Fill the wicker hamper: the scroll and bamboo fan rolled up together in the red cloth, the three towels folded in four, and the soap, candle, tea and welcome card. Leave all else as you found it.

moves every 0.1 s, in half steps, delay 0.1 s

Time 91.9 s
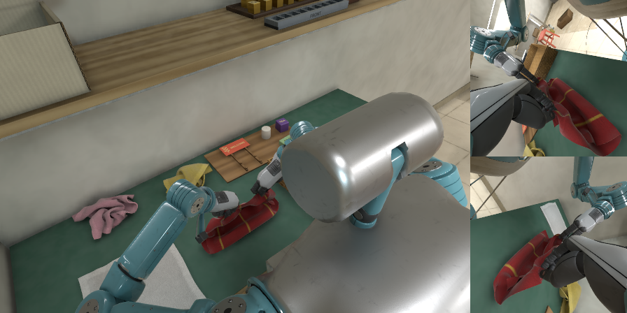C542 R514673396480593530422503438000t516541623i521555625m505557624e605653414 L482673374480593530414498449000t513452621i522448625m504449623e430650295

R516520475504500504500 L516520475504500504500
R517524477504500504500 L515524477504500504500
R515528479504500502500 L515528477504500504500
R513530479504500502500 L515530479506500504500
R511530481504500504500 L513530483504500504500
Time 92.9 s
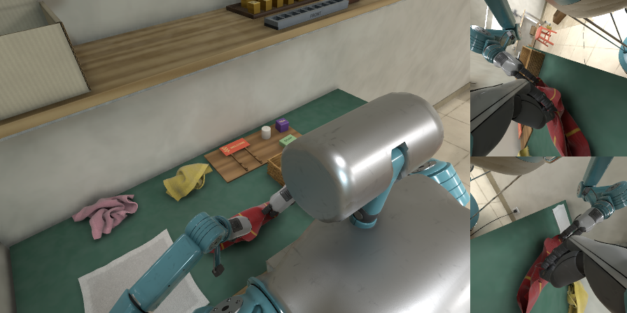C542 R520684387475590536421503438000t516541623i521555625m505557624e614659409 L488684365475590536414497449000t513452621i522448625m504449623e432657286

R500500500
L500500500
hold
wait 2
R502502500 L500502498
R504506498 L500506496
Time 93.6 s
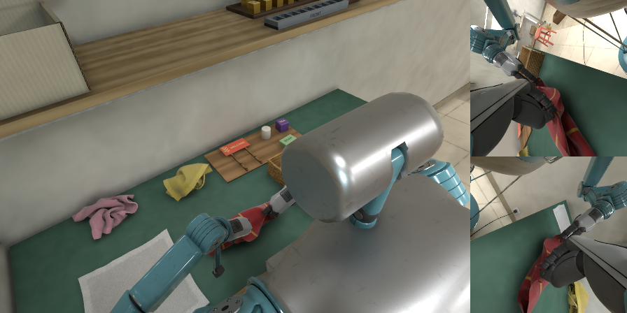C542 R520684387475590536421503438000t516541623i521555625m505557624e614659409 L488684365475590536414497449000t513452621i522448625m504449623e432657286

R506510496 L499510492
R506512496 L499512490500500498500
R508516495498500498500 L497516488498500498500
R510520495 L497518488
R508520495 L497520488
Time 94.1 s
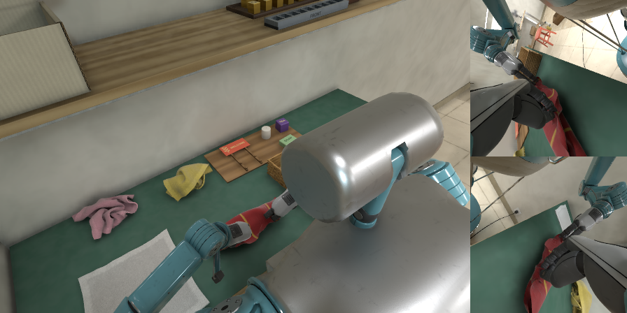C542 R522688386476591535421503438000t516541623i521555625m505557624e617660407 L488688363476590535414497449000t513452621i522448625m504449623e432657282

R506520496 L497522488
R506520496 L497520492
R504518498 L498518494
R502512500 L498512496
R502508500 L498508498
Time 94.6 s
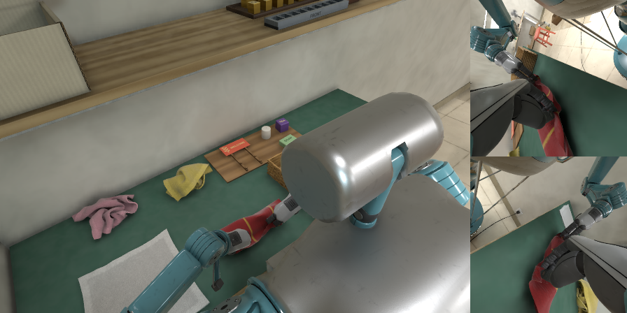C542 R523693385476591535422503438000t516541623i521556625m505557624e619661406 L487693361476590535414497449000t513452621i522448625m504449623e433658279

hold
R500502500 L500502500
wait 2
Rt502521491 Lt504485493m501505498
Rt501512495i499492496m500498499 Lt503494497i498508497m500499500
Rt500495500i500505500m499507501 Lt502511502i499494500m500489502
Rt499483502i500514501m499513501 Lt502524503i500484500m500483501
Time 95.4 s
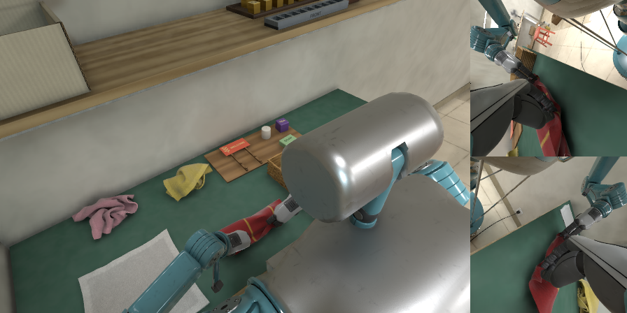C542 R523693385476591535421503438000t516542623i521556625m505557624e619661405 L487693361476590535414497449000t513452621i522448625m503447624e433658278

Rt499480502i500515501m499513501 Lt503526503i499481500m501484501
Rm500511501 Lt502519502
Rt500494500i500506500m500505500 Lt500507501i499494501
Ri500501500m500501500 Li500499500
Li500501500
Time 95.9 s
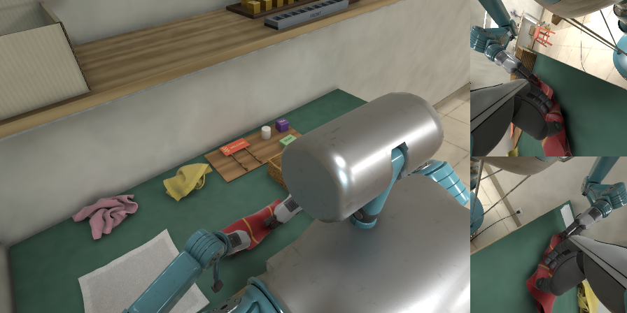C542 R523693385476591535421503438033t515523624i521571625m504572625e619661405 L487693361476590535414497449033t515478625i521429625m504430625e433658278

Rm500499500 Lt500499500
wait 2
R506498502498502500500t500499500i500502500m500501500 L498496494498498498500t500501500i500498500m500498500
R512494501496504498500t500497500i500503500m500503500 L495492488498496496500t500503500i500497500m500497500
R520488501492506497500t500495500i500505500m500505500 L495488482495494492500t500505500i500495500m500495500
R524482500490508497500t500497500i500502500m500502500 L493486480493492490500t500502500i500498500m500498500
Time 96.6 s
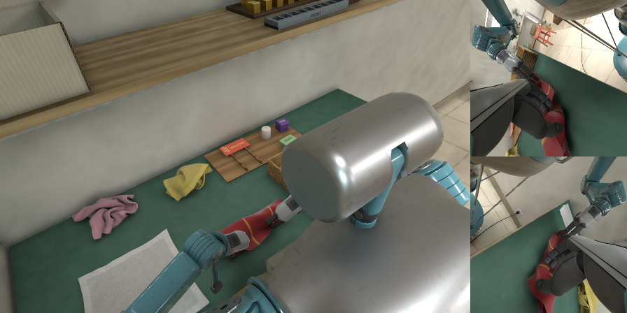C542 R526692385478592532420502440038t515521624i521573625m504573625e621660406 L487692358478592533416499446037t515479625i521427625m504427625e432657276

R520478503486510495500t500494500i500506500m500506500 L491480485489488489500t500506500i500494500m500494500
R512476505482514493500t500498500i500502500m500502500 L491476491487486485500t500502500i500498500m500498500
R505476508479516491500t501493500i500506500m500507500 L492476497483484483500t500507500i500494500m500493500
R502476506477518489500t501498500i500502500m500502500 L492474501483484483500t500502500i500499500m500498500
R500476506477518489500t500494500i500506500m500506500 L494474502481482483500t500506500i500494500m500494500
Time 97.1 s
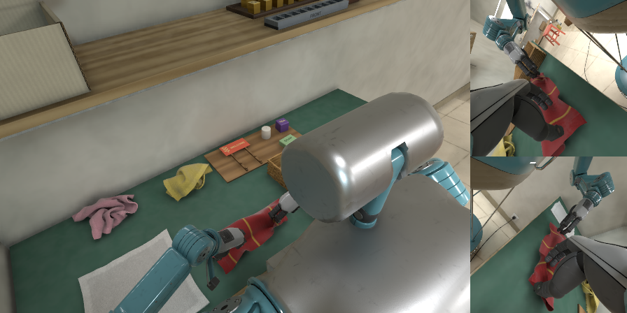C542 R529686386488597519413498451050t515514624i521579625m504580625e622656408 L485686355487597519423502436050t515486625i521421625m504420625e430653276

R498476506477518489500t500498500i500502500m500501500 L492476503481482483500t500502500i500498500m500499500
R496478506479518489500t500496500i500504500m500504500 L494480504481482485500t500505500i500495500m500496500
R496484506481516489500t500497500 L494484504483484487500
R498488506485512491500 L496488504487488491500
R498492502490508495500 L498490502492492495500
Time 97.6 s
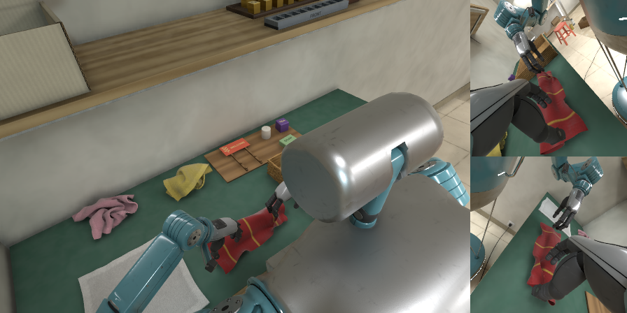C542 R529681387498600503407499464059t515510624i521584625m504584625e619655410 L484681356498600503433501426059t515490625i521416625m504416625e429651280

R500496500 L500496502496496496500
hold
R500500500
hold
Rt500499500i500501500m500501500 L498500498
R496498500500504500500 L494498498500498500500
R494496498500508500500t500498500i500502500m500502500 L490496497
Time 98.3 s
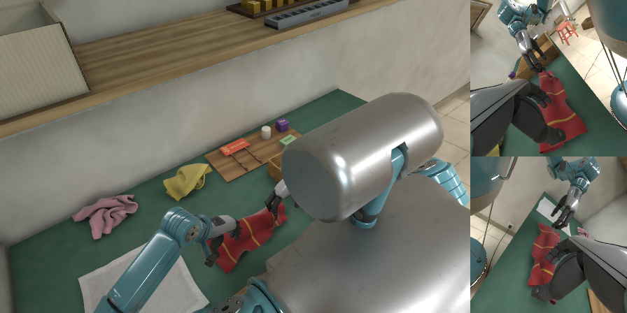C542 R529681387500600500406500466060t515509624i521584625m504584625e618655410 L484681356500600500435500424060t515491625i521416625m504416625e429651281

R490494499500514500500i500502500 L482494495500496500500
R486492497500520500500t500498500i500503500m500502500 L474494496500492500500
R482490497500526500500t500497500i500503500m500503500 L466492494500490500500
R480490497500528500500 L461490492500490500500
R478492495500530500500t500497500i500503500m500503500 L459490491500490500500
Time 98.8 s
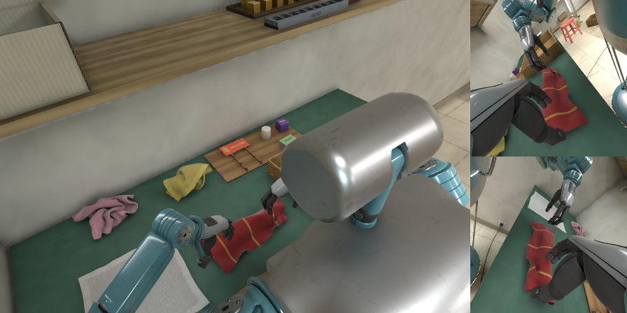C542 R526679387500600500402500481065t515507624i521587625m504587625e614656411 L478679355500600500439500421060t515491625i521416625m504416625e428648276

R478492495500530500500t500497500 L461490491500488500500
R478492495500530500500t500496500i500503500m500503500 L461492492500488500500
R478494497500530500500 L462492494500488500500
R478496495500530500500t500497500i500503500m500503500 L464494494500488500500
R478498495502530500500m500503500 L463494492500488500500
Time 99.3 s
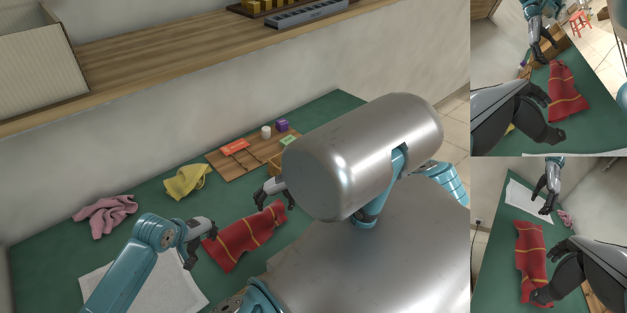C542 R519677385500600500401500511074t515502624i521591625m504591625e602660410 L467676352500600500449500414060t515491625i521416625m504416625e426642267

R478498495502530500500t500498500i500502500 L463496492500490500500
R476498498500530500500t500498500i500502500m501502500 L464498494500490502500
R476500498500530500500 L466498494500488500500
R478502495500530500500t500498500i500502500m500502500 L466500494500488500500
R478504495500530498500 L468500494500488500500
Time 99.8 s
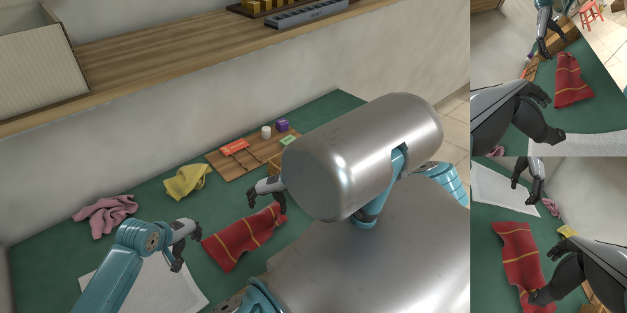C542 R513676384500600500408500538081t515499624i521594626m504594625e590663408 L457676350500600500458500409060t515491625i521416625m504416625e426637260

R476506496500530498500i500502500m500502500 L466500496500488500500
R476506496500530498500i500501500m500501500 L466500496500488500500
R476508498498530498500t500499500i500501500m500501500 L468500496500488500500
R476510496498530498500 L470500496500488500500
R476514496498530498500m500501500e459504485 L470500496500488500500
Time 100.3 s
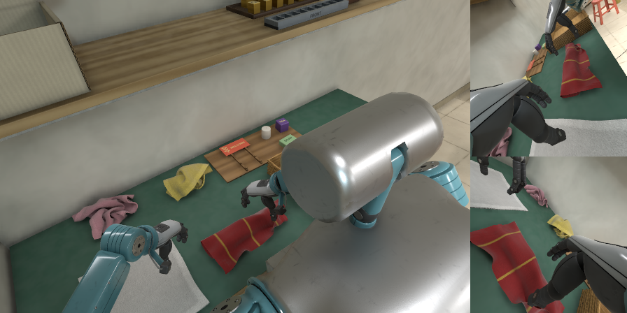C542 R507678383501600498422502562084t515497624i521597626m504596625e577666403 L448676349500600500468500405060t515491625i521416625m504416625e427634256

R474514496500530498500e462490494 L470500496500488500500
R474514498498528498500e463470510 L470500496500486500500
R478514497498526498500e469460518 L474500496500488502500
R484514499498522498500e473464516 L480500497500490502500
R488510499500516500500e479474509 L484498499500494500500
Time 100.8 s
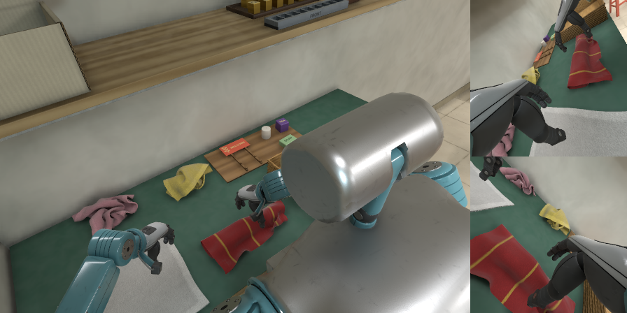C542 R501682382503600496441505580085t515497624i521597626m504597625e568659405 L441676348500600500479500402060t515491625i521416625m504416625e427631253

R490506499500510500500e486484505 L490500501500496500500
R494502500498506500500e492490503 L494500500
hold
R502500500500500500500
hold
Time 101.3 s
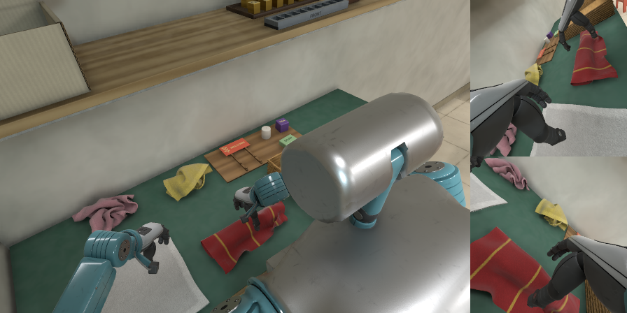C542 R499683382503600495447505584085t515497624i521597626m504597625e566657406 L439676348500600500482500402060t515491625i521416625m504416625e427631253

R500500500
Re499478514
Re496452526
R500500500e496440530
Re494438526
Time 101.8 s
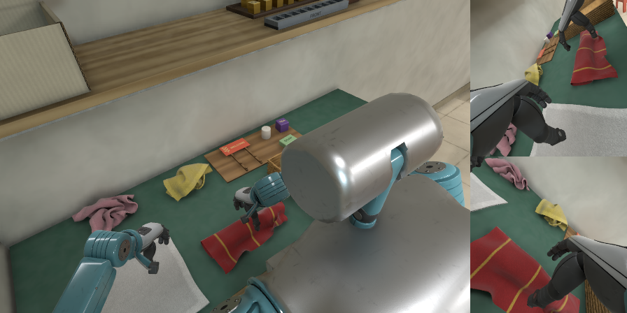C542 R499683382503600496446505584085t515497624i521597626m504597625e565649410 L439676348500600500482500402060t515491625i521416625m504416625e427631253

Re494436524
Re495450516
hold
hold
hold
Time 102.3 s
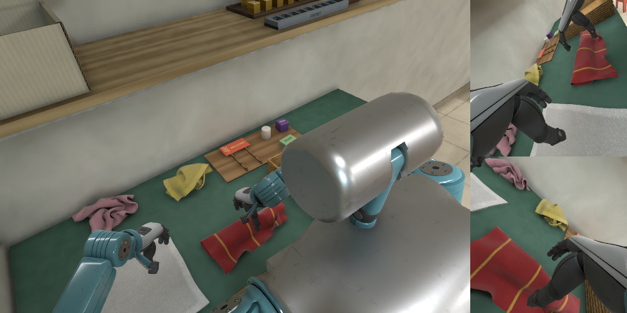C542 R499683382503600496446505584085t515497624i521597626m504597625e564639413 L439676348500600500482500402060t515491625i521416625m504416625e427631253

R500504500
R500508500
R500514500
R500518500
R500524500
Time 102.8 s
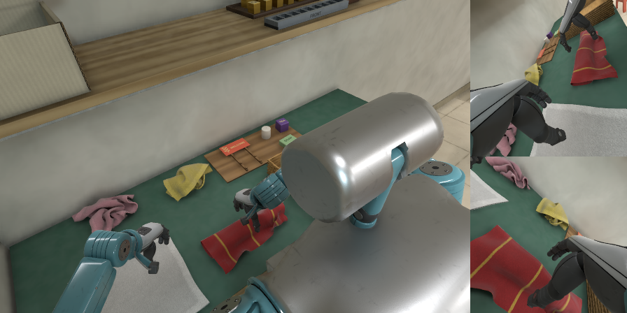C542 R499686382503600496446505584085t515497624i521597626m504597625e565641413 L439676348500600500482500402060t515491625i521416625m504416625e427631253

R500526500
R500528500502500502500
R502528500
R500526500
R500522500
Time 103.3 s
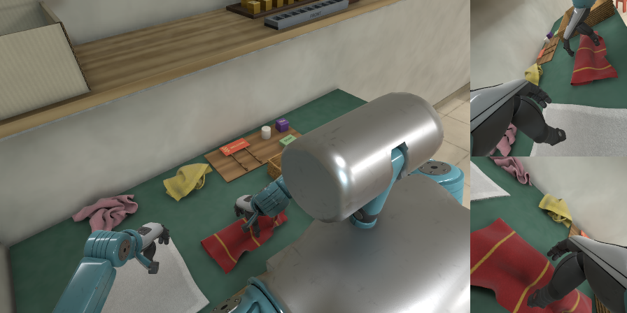C542 R499693382502600497446504584085t515497624i521597626m504597625e566645412 L439676348500600500482500402060t515491625i521416625m504416625e427631253

R500516498
R500510500
hold
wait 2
Rt500505500i500495500m500495500
hold
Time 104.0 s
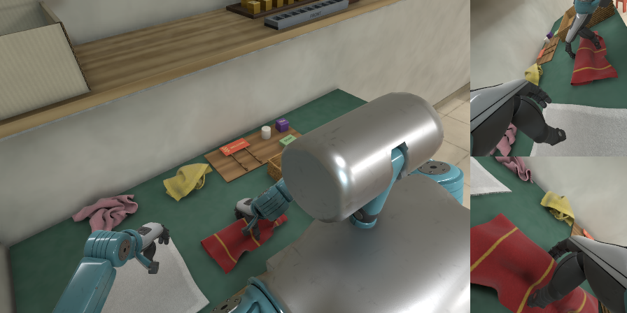C542 R499695382502600497446504584085t515497624i521597626m504597625e566646412 L439676348500600500482500402060t515491625i521416625m504416625e427631253

Rt500505500m500495500
Rt500505500i500496500m500495500
Rt500505500i500495500m500495500
Rt500505500m500495500
Rt500505500i500495500m500495500
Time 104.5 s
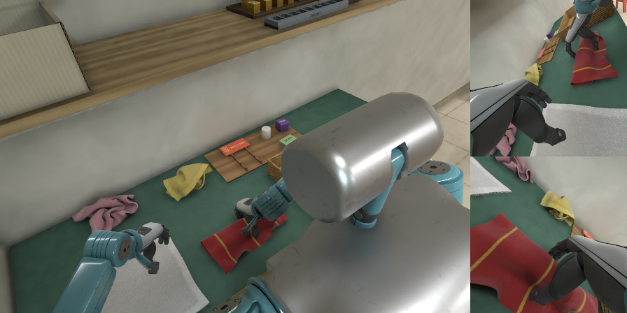C542 R499695382502600497446504584070t515504624i521589625m504589625e566646412 L439676348500600500482500402060t515491625i521416625m504416625e427631253

Rt500504500i500495500m500495500
Rt500504500i500495500m500495500
Rt500504500i500495500m500495500
Rt500504500i500495500m500495500
Rt500504500i500495500m500495500
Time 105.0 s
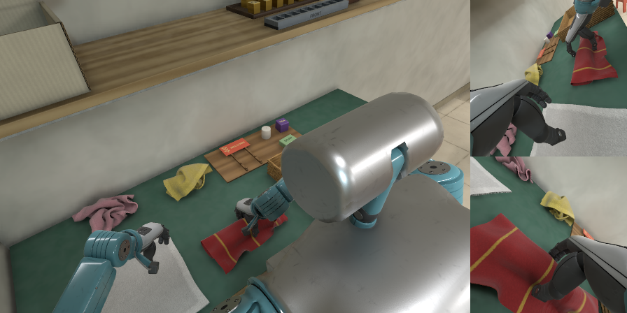C542 R499695382502600497446504584055t515511624i521581625m504581625e566646412 L439676348500600500482500402060t515491625i521416625m504416625e427631253

Rt500504500i500495500m500495500
Rt500504500i500495500m500495500
Rt500504500i500495500m500495500
Rt500504500i500495500m500495500
Rt500505500i500494500m500494500
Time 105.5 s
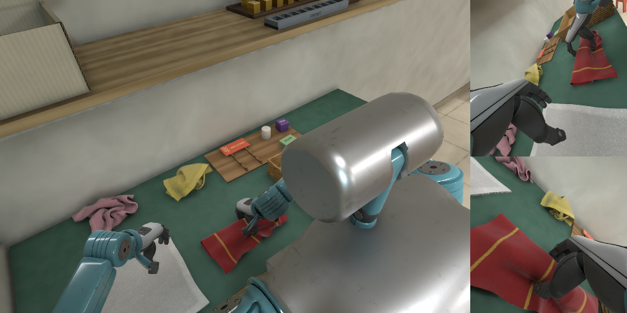C542 R499695382502600497446504584044t515516624i521574626m504575626e566646412 L439676348500600500482500402060t515491625i521416625m504416625e427631253

Rt500505500i500494500m500494500
Ri500494500m500494500
Rt500501499i500493499m500493499
Rt500502500i500492499m500492499
Ri500492499m500492499
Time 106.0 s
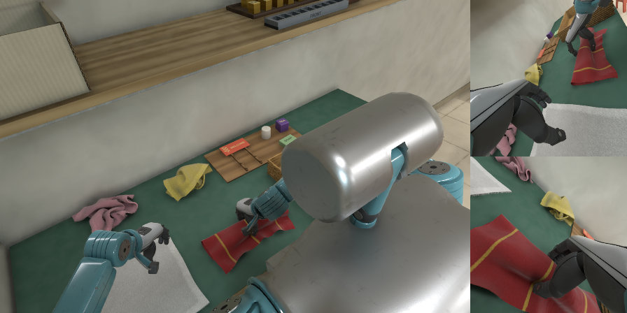C542 R499695382502600497446504584042t515513625i521570626m504570626e566646412 L439676348500600500482500402060t515491625i521416625m504416625e427631253

Rt501503500i500493500m500493499
Rt501503500i500493500m500493499
Rt501503500m500497499
Rt500509499i500494498m500496498
Rt501515499i500491497m500494498
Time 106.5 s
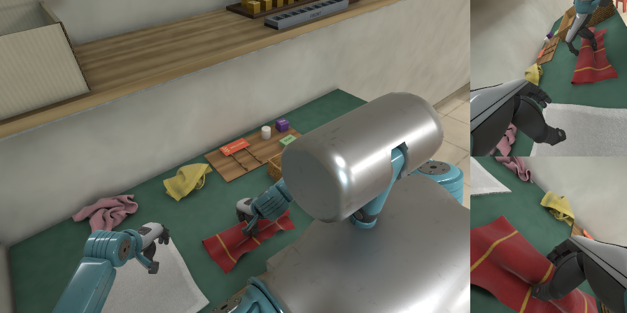C542 R499695382502600497446504584042t515509625i521566627m504566627e566646412 L439676348500600500482500402060t515491625i521416625m504416625e427631253

Rt501519498i499489496m500493497
Rt501519498
hold
hold
hold
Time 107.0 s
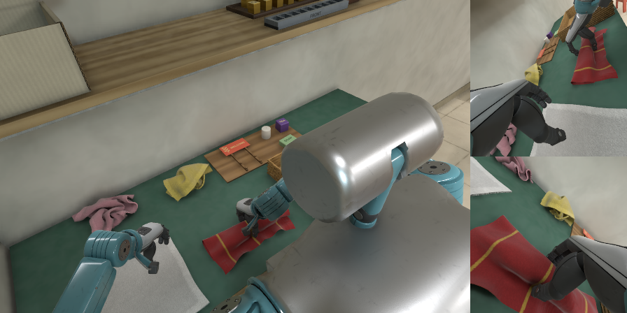C542 R499695382502600497446504584041t515509625i521565626m504565626e566646412 L439676348500600500482500402060t515491625i521416625m504416625e427631253

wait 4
R500496500502500500500t501521497i500488496
R500490500504500502500i500487496m500493497e494488502
R500482500504498504500
R500474500504498504500
R502468502506498504500t501521498
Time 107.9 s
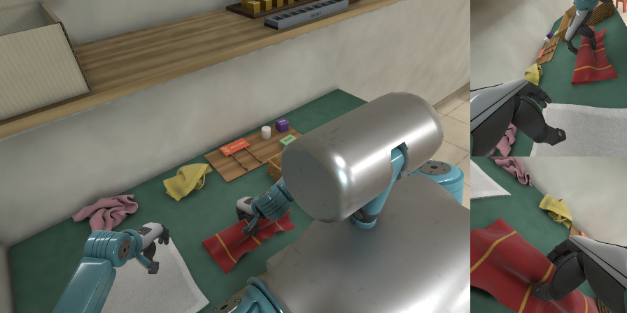C542 R499692382500600499445500584041t515510624i521565626m504565626e566644412 L439676348500600500482500402060t515491625i521416625m504416625e427631253

R500464504506498504500
R500462504506498504500
R502462506506500504500
R502462506506500504500e496474506
R503462508506498504500e497462510
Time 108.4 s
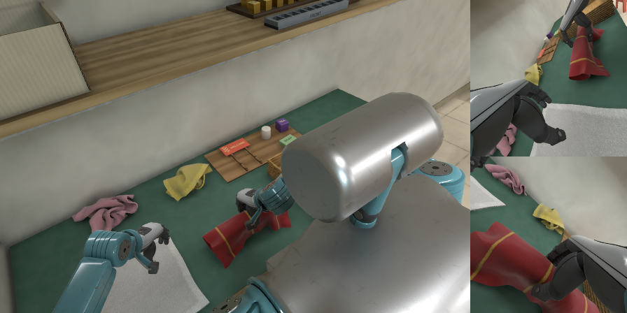C542 R499682384496600505445493583041t515510624i522565626m504565626e565639414 L439676348500600500482500402060t515491625i521416625m504416625e427631253

R503464508506498504500e497450512
R503464510e499446512
R503464512504500502500e501444512
R505464512504498502500e505444510
R505470512504498502500e509452509
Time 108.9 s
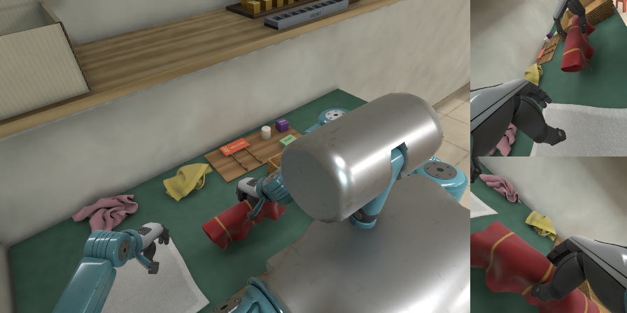C542 R500674386494599510444489582041t515510624i522565626m504565626e565628416 L439676348500600500482500402060t515491625i521416625m504416625e427631253

R505474512502500502500e508462505
R503480508e506476504
R500486506
R500494504502500500500
R500498502
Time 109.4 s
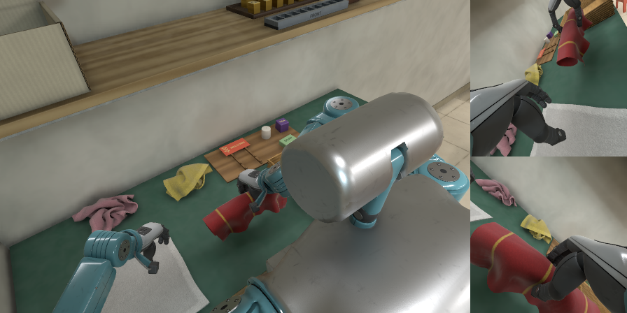C542 R501668389493599511444486582041t515510624i522565626m504565626e566619418 L439676348500600500482500402060t515491625i521416625m504416625e427631253

hold
hold
hold
hold
hold
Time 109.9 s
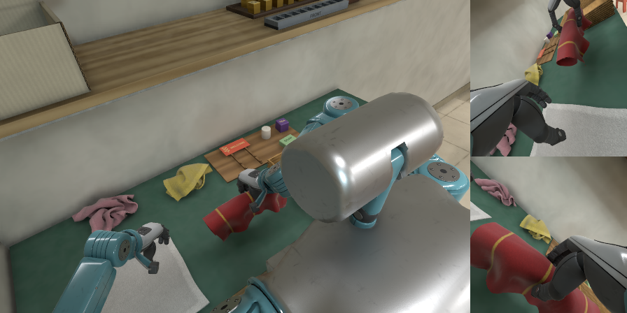C542 R501668389493599512444486582041t515510624i522565626m504565626e566619418 L439676348500600500482500402060t515491625i521416625m504416625e427631253

hold
hold
hold
R505496508500500502500
R511494515
